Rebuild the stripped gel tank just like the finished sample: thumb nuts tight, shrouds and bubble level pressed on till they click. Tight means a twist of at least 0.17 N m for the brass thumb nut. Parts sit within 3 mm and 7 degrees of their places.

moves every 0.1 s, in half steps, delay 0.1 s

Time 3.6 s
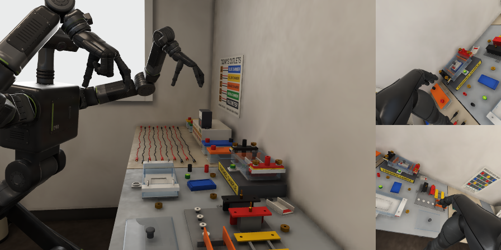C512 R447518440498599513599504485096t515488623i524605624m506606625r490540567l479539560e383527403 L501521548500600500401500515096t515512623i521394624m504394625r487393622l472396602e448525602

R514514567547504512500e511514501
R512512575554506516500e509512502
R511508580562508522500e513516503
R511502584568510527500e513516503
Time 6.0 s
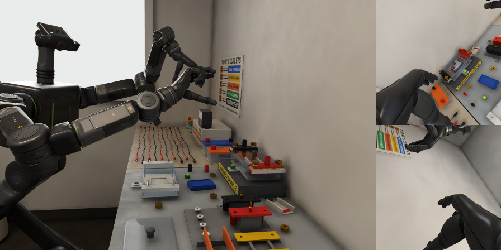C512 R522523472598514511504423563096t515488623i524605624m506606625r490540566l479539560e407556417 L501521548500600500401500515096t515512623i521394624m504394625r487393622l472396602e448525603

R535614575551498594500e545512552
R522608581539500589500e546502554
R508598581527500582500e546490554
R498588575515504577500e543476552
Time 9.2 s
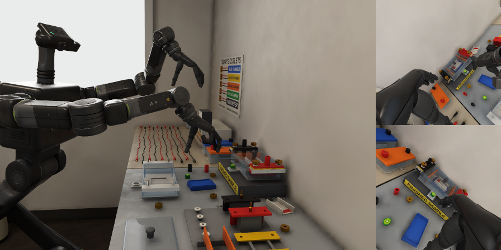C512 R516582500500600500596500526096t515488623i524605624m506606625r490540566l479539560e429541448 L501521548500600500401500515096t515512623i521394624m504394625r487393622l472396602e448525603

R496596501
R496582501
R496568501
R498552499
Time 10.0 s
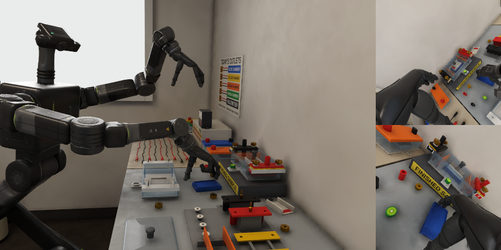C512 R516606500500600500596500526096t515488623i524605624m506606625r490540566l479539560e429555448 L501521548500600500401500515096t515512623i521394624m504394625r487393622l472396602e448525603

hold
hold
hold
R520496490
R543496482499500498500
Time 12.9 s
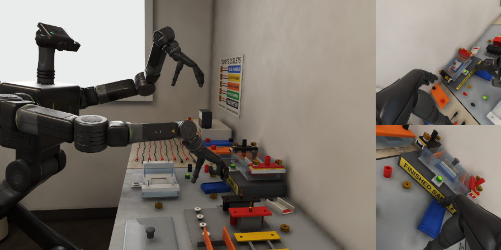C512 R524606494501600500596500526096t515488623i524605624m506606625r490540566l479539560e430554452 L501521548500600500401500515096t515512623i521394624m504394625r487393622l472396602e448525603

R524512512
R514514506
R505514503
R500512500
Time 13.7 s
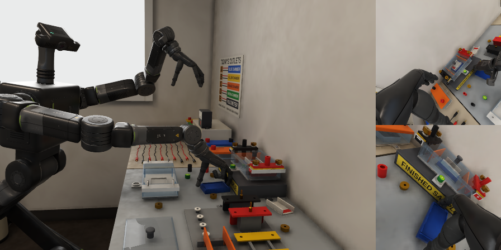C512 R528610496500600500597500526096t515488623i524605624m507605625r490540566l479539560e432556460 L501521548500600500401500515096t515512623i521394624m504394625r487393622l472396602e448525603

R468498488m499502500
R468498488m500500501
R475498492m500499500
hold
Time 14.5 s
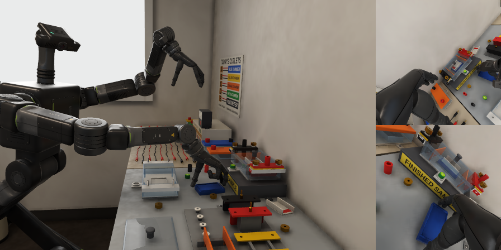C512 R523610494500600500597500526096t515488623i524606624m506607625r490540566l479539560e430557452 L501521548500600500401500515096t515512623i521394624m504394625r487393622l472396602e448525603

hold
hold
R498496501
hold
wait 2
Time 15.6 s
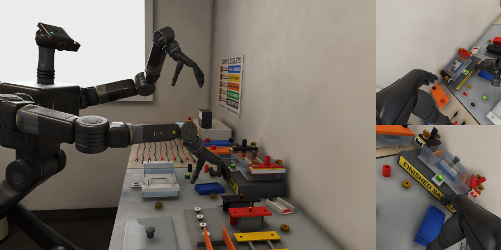C512 R524607494500600500597500526096t515483621i522615620m504616624r490540566l479539560e430555453 L501521548500600500401500515096t515512623i521394624m504394625r487393622l472396602e448525603

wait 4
R501510496500498500500
R502520491500494500500
R500528494
R499524496
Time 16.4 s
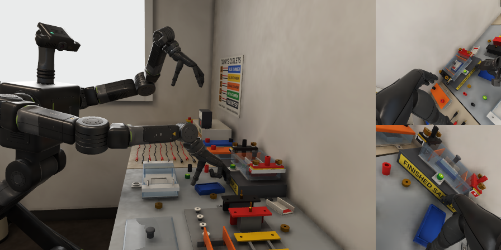C512 R524609493499600500596501527096t515483621i522616619m504617624r490540566l479539560e430556453 L501521548500600500401500515096t515512623i521394624m504394625r487393622l472396602e448525603

R498516499
R498506499
hold
hold
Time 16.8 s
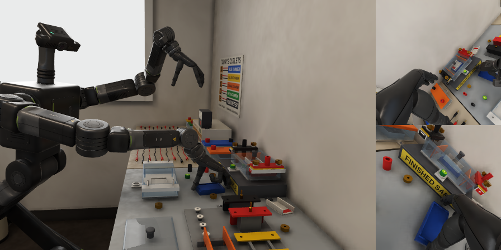C512 R525613493499600500596501528096t515483621i522616619m504617624r490540566l479539560e430558454 L501521548500600500401500515096t515512623i521394624m504394625r487393622l472396602e448525603

hold
Rt500510503i501482506m502485501
hold
Rt500510503
Rt500503501i500496501m501494500
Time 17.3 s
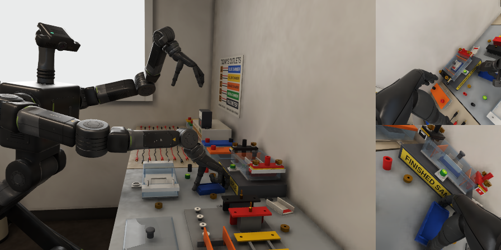C512 R525613493500600500596500528096t515489623i523603624m505605625r490540566l479539560e430559454 L501521548500600500401500515096t515512623i521394624m504394625r487393622l472396602e448525603

Rt500508503i500494502m500498501r500500499l500500499
Rt500516504i500490502m500494501r500500497l500500498
Rt501525505i499486502m500490501l501500497
Rt501526504i499485502m500489500r500500497
Rr500500497l501501497
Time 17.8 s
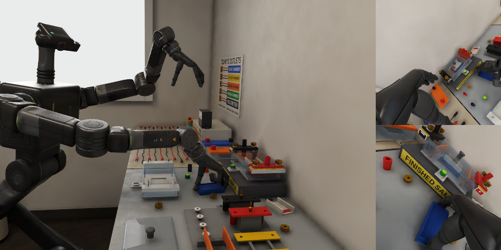C512 R525613493499600500596500528096t514490623i524601625m506602625r490540565l478539559e430558454 L501521548500600500401500515096t515512623i521394624m504394625r487393622l472396602e448525603

Rr500500497
Rr500500497l501501497
Rm500490501r500500497l500500498
hold
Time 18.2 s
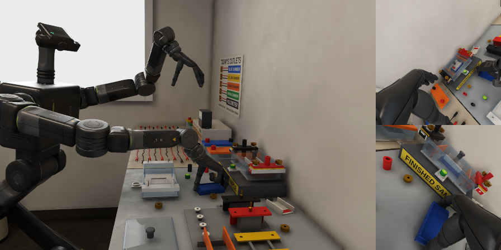C512 R525613493499600500596501528095t515491624i524601625m506601625r490540561l479540555e430559454 L501521548500600500401500515096t515512623i521394624m504394625r487393622l472396602e448525603

R498496499r500501497l500500498
R498480499
R496456499500498500500e502476493
R488422503499492498500r500501499l500501499e502460483
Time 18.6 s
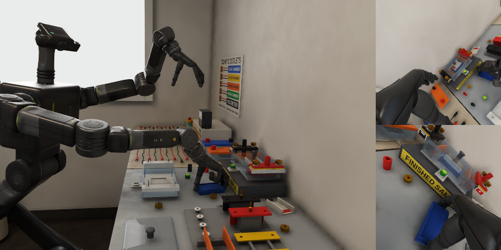C512 R525612493499600500596501528095t515491624i524601625m506602625r490541558l479540553e430558454 L501521548500600500401500515096t515512623i521394624m504394625r487393622l472396602e448525603

R478404504500484500500e497454474
R465410508500474500500
R454434506500464500500r499501499l500501499
R448464508500458500500
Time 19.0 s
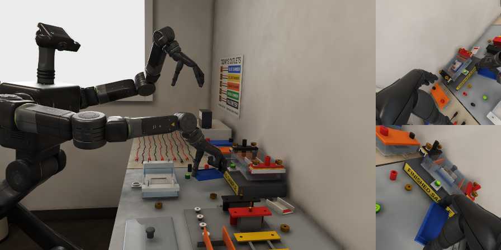C512 R521597493500600500593500537095t515491624i524601625m506602625r490542557l478541552e429551448 L501521548500600500401500515096t515512623i521394624m504394625r487393622l472396602e448525603

R446480508500456500500
R447494510501456502500
R447496510501456502500
R446498508501458502500
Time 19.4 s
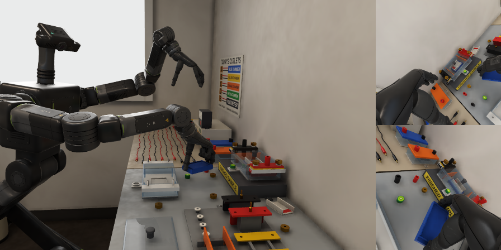C512 R512592495500600499579500562095t515491624i524601625m506602625r490542556l478541551e426551441 L501521548500600500401500515096t515512623i521394624m504394625r487393622l472396602e448525603

R447498510500456500500
R448498508500458500500
R447498510500456500500e491506488
R446498508501456502500
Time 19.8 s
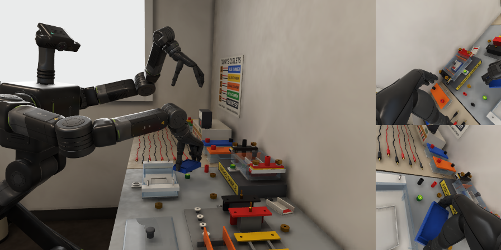C512 R502592497500600499558500581095t515491624i524601625m506602625r490542556l478541551e424554437 L501521548500600500401500515096t515512623i521394624m504394625r487393622l472396602e448525603

R447496510501456502500
R447498510501458502500t502524504r500501500
R447498510500458500500
R446498508500458500500
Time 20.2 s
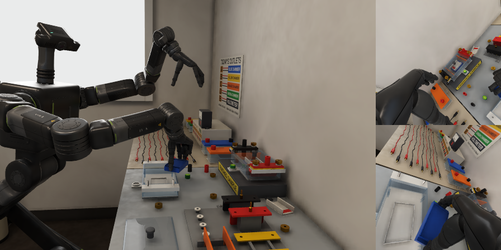C512 R492593499500600499532501595095t515491624i524601625m506602625r490542556l478541551e422555435 L501521548500600500401500515096t515512623i521394624m504394625r487393622l472396602e448525603

R446500508500458500500
R446512508501458502500
R451528509501458502500
R460548507500468500500e497524503
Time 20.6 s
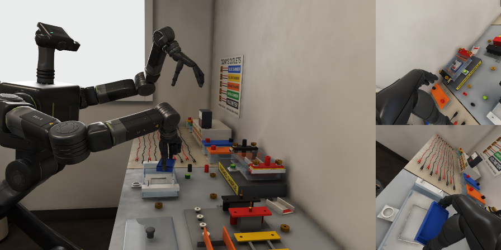C512 R482593501500600500504500600095t516491624i524601625m506601626r490543556l478541551e421557434 L501521548500600500401500515096t515512623i521394624m504394625r487393622l472396602e448525603

R472560505500478500500e497526503
R486558502
R494546502501496502500
R498524501
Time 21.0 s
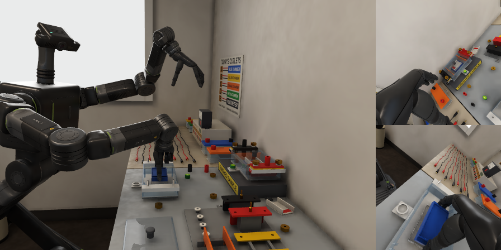C512 R476604502500600500488500599095t516491624i524601625m506601626r490543556l478541551e420562434 L501521548500600500401500515096t515512623i521394624m504394625r487393622l472396602e448525603

R498508501500500500500t500524504
R498498501
hold
hold
R498502501501498498500
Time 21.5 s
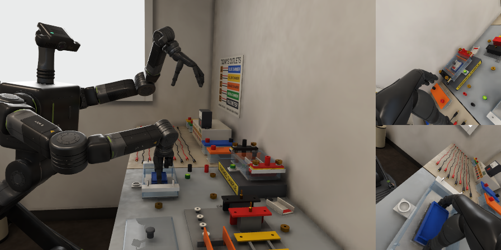C512 R476608502500600500487500599095t516491624i524601625m506601626r490543556l478541551e420564435 L501521548500600500401500515096t515512623i521394624m504394625r487393622l472396602e448525603

R500506500503498497500
R500510500
R500510500
R498508501
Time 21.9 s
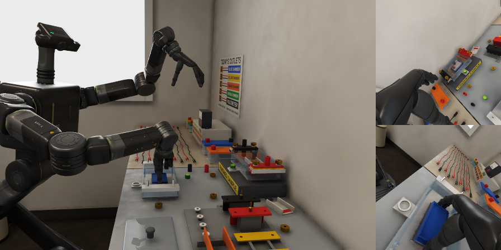C512 R477609502501600501486499599095t516491624i524601625m506601626r490543556l478541551e420565435 L501521548500600500401500515096t515512623i521394624m504394625r487393622l472396602e448525603

R498506501
hold
R498502501
Rt499524504
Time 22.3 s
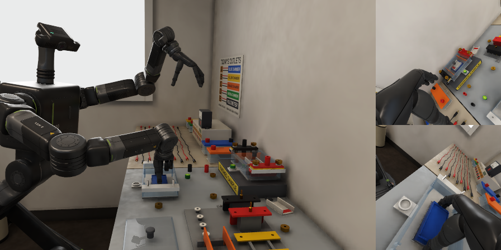C512 R477611502501600501486499599095t516491624i524601625m506601626r490543556l478541551e419566435 L501521548500600500401500515096t515512623i521394624m504394625r487393622l472396602e448525603

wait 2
Rt499512503i500493502m500495501
Rt501500500i500500501m500500501
Rt500499500i500501500m500501500
Rt500499500i500501500m500501500
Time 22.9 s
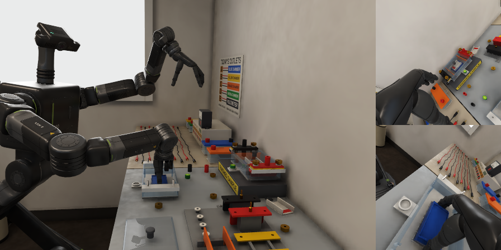C512 R477611502501600501486499599096t516490624i524602625m506602626r490543556l478541551e419566435 L501521548500600500401500515096t515512623i521394624m504394625r487393622l472396602e448525603

Rt500499500i500501500m500502500
Rt500499500i500502500m500503500
Rt500499500i500502500
hold
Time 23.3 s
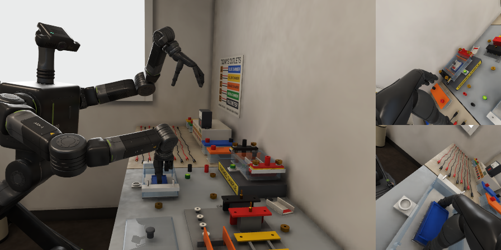C512 R477611502501600501486499599096t516488623i524605625m506605626r490543556l478541551e419566435 L501521548500600500401500515096t515512623i521394624m504394625r487393622l472396602e448525603

R498490501i500502499r500499502l500499501
R498474499
R498460499i500503499
R498456501t499500500i500503499r500500502l501498502
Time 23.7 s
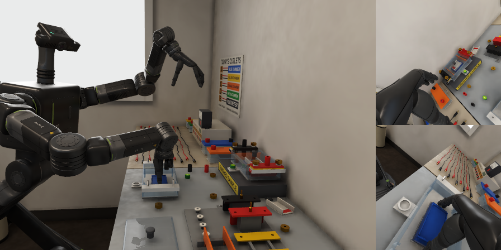C512 R477609502501600501486499599096t516487623i524604625m506606626r490542558l478541552e420566435 L501521548500600500401500515096t515512623i521394624m504394625r487393622l472396602e448525603

R498454501i500502499l501499505
R498450501r500497504
R498434501r500497504e508464500
R498414501t500501500r500498504l501499502e510452499
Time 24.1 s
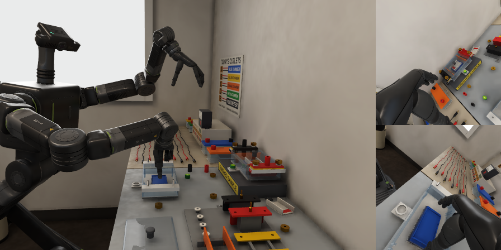C512 R477600502501600501486499599096t515487623i524606624m506606626r490540561l478539556e420562434 L501521548500600500401500515096t515512623i521394624m504394625r487393622l472396602e448525603

R498400501m500501499l500500502
R496404501r500500502
R498428501l500500502
R498462501r500501502
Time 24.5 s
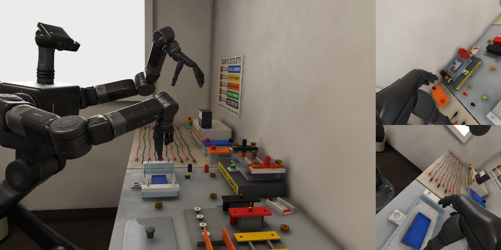C512 R477582502501600501486499599096t515488623i524606624m506607625r490539564l478539559e422553434 L501521548500600500401500515096t515512623i521394624m504394625r487393622l472396602e448525603

R498488501
hold
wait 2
B501498501
B505491505
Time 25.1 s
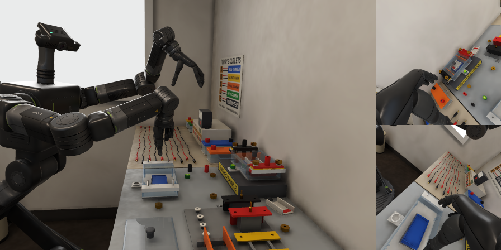C512 R477579502501600501486499599096t515488623i524606624m506607625r490540566l478539560e423551435 L501521548500600500401500515096t515512623i521394624m504394625r487393622l472396602e448525603

B511481510
B518471516
B523463521
B528455525
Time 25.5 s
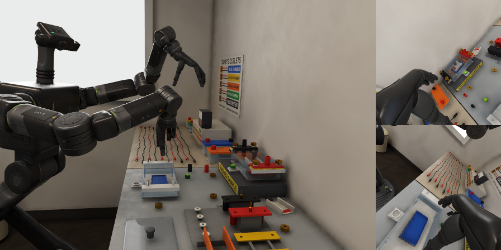C512 R480579499501600501484499599096t515488623i524606624m506607625r490540566l478539560e428551430 L503521546500600500401500512096t515512623i521394624m504394625r487393622l472396602e449525597

B532449529
B535445531
B536443533
B536443532
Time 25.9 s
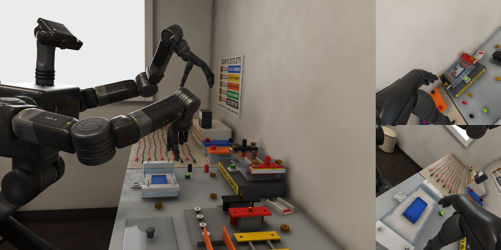C512 R493579487501600501476499597096t515488623i524606624m506607625r490540566l478539560e446551414 L512521535500600500400500504096t515512623i521394624m504394625r487393622l472396602e453525583

B536443532
B535445531
B531451528
B527456525
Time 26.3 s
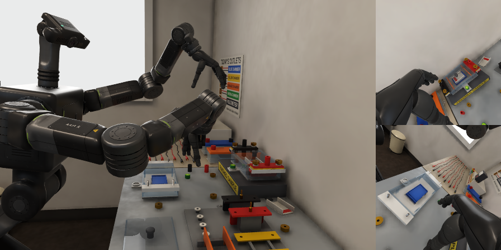C512 R509580474501600502467499594096t515488623i524606624m506607625r490540566l478539560e469551398 L523521524500600500400500495096t515512623i521394624m504394625r487393622l472396602e460525567

B522464520
B517472516
B512481511
B505491505
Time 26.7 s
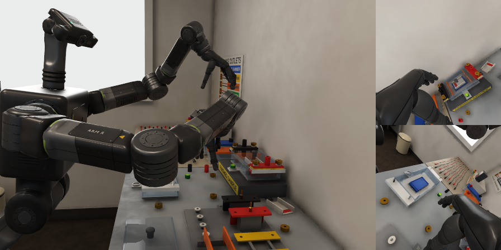C512 R520579467500600502461499592096t515488623i524606624m506607625r490540566l478539560e485551388 L531521517500600500401500488096t515512623i521394624m504394625r487393622l472396602e465525557

hold
hold
hold
hold
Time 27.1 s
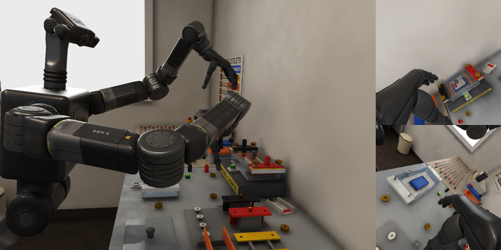C512 R521579467501600501460499592096t515488623i524606624m506607625r490540566l478539560e487551387 L532521517500600500401500488096t515512623i521394624m504394625r487393622l472396602e466525556

hold
hold
hold
hold
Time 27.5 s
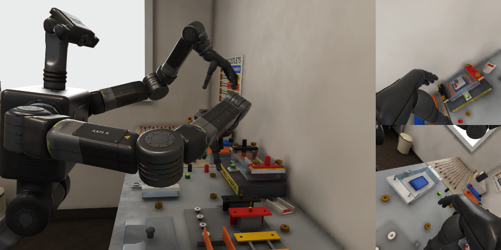C512 R521580466500600502460499592096t515488623i524606624m506607625r490540566l478539560e487551387 L532521517500600500401500488096t515512623i521394624m504394625r487393622l472396602e466525555

hold
hold
hold
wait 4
R514498498500512500500t500508501i500491501m500495500
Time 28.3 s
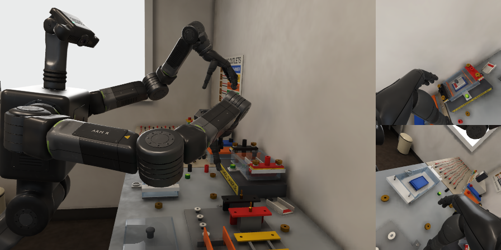C512 R521579466501600501460499592096t515488623i524606624m506607625r490540566l478539560e487551387 L532521517500600500401500488096t515512623i521394624m504394625r487393622l472396602e466525555

R531500498502524499500t500513501i500485501m500489500
R545500496502536501500t500514501i500484501m500487500
R548500495502540501500i500494500m500487500
R550498495502542501500t500506500i500495500m500494500
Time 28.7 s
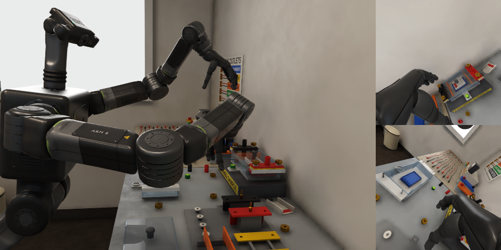C512 R527580466500600502476498597077t515500624i524590625m506595625r490540566l478539560e487551387 L532521517500600500401500488096t515512623i521394624m504394625r487393622l472396602e466525555

R551498496502542499500t500501499m500495500
R551500496502542499500t500501498m500497500
R551500496504540499500i500496500m500494500
R551500496504542499500t500516500i499490500m500489499r500500497l501501498
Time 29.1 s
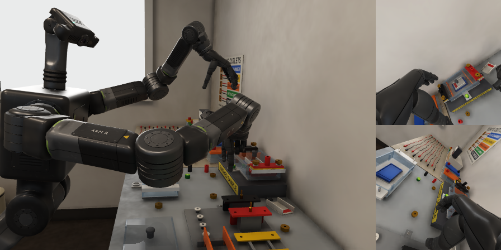C512 R538580465500600504504496600068t515505625i524587625m506589625r490540566l478539560e487551386 L532521517500600500401500488096t515512623i521394624m504394625r487393622l472396602e466525555

R551500496501542498500t500503500i500499500m500498500r500500499l501500500e501490502
R551500496501542498500t500498500i500503501m500503501r500500501e504488505
R549500497501540498500i500506500m500506501r500500502l500500501e504486507
R549502497504540499500i500503500r500500501
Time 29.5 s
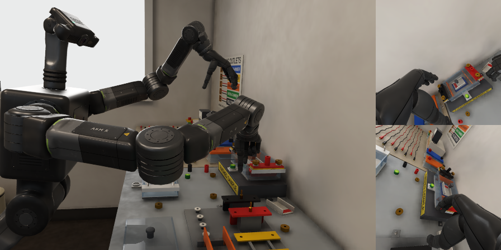C512 R548580465502600505531495595062t515509625i524586626m506586625r490540566l479539560e487549386 L532521517500600500401500488096t515512623i521394624m504394625r487393622l472396602e466525555

R551498496503542497500
R551500496503542497500
R549500499501540498500
R549500499502540499500
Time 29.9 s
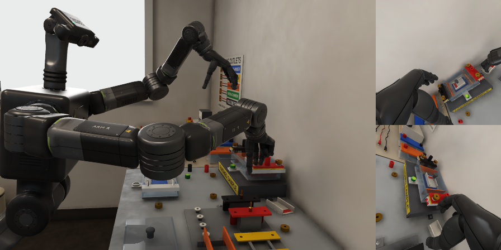C512 R558581464504600506556493583066t515506625i523587625m506587625r490540566l479539560e488548388 L532521517500600500401500488096t515512623i521394624m504394625r487393622l472396602e466525555

R549500499501542498500
R551498496501542498500
R549502497501542498500
R551514496501542498500
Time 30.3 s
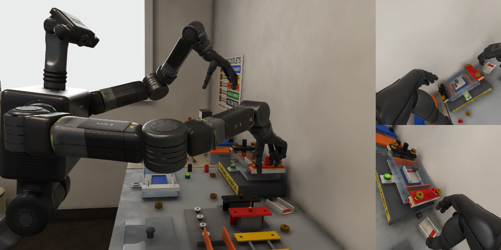C512 R568581463506600505576492564066t515506625i523587625m506587625r490540566l479539560e489546393 L532521517500600500401500488096t515512623i521394624m504394625r487393622l472396602e466525555

R549532497501540498500
R543562497501534498500
R532586497501528498500e502532539
R520596499499518498500
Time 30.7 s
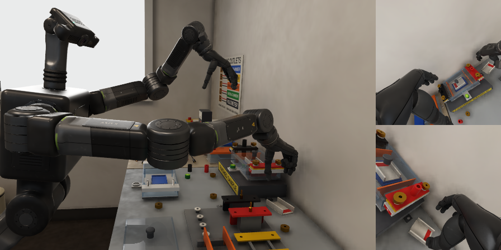C512 R578590463508600505590490543066t515506625i523587625m506587625r490540566l479539560e490547401 L532521517500600500401500488096t515512623i521394624m504394625r487393622l472396602e466525555

R510584499499510498500
R500566500499504498500
R498548499
R498524499
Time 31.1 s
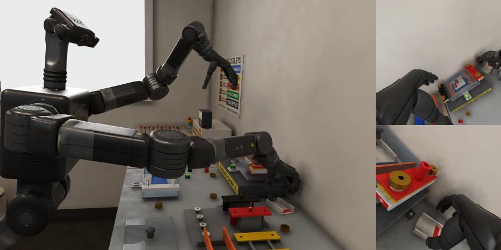C512 R580605463509599504592490537066t515506625i523587625m506587625r490540566l479539560e490554405 L532521517500600500401500488096t515512623i521394624m504394625r487393622l472396602e466525556

R498508499
hold
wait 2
R496498493
R494498487500502500500
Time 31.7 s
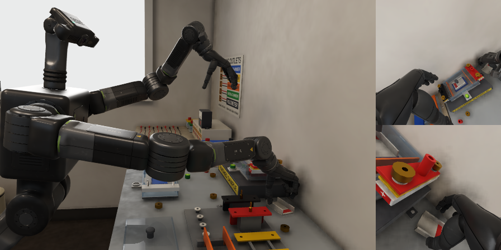C512 R580608463510599504592490537066t515506625i523587625m506587625r490540566l479539560e489556406 L532521517500600500401500488096t515512623i521394624m504394625r487393622l472396602e466525556

hold
hold
hold
hold
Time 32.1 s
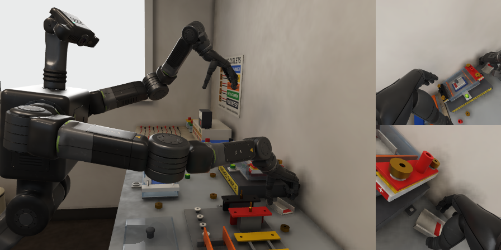C512 R580608461510599504593490536066t515506625i523587625m506587625r490540566l479539560e489556404 L532521517500600500401500488096t515512623i521394624m504394625r487393622l472396602e466525556

hold
R498512499t500502500i500497500m500497500
R498526499t500508500i500492500m500492500
R498528499t500511500i500489500m500488500
R499514498t499500500i500499500m500499500
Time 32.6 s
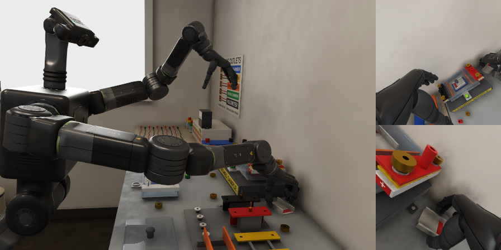C512 R580611461510599504592490537057t515510625i523582625m506583626r490540566l479539560e489558404 L532521517500600500401500488096t515512623i521394624m504394625r487393622l472396602e466525556

Rt500505499i500498499m500498499r500500499l500500499
Rt500509499i500495500m500496499r500500497l500500497
Rt501513499i500492500m500493499l501500497
Ri500494500r500500497
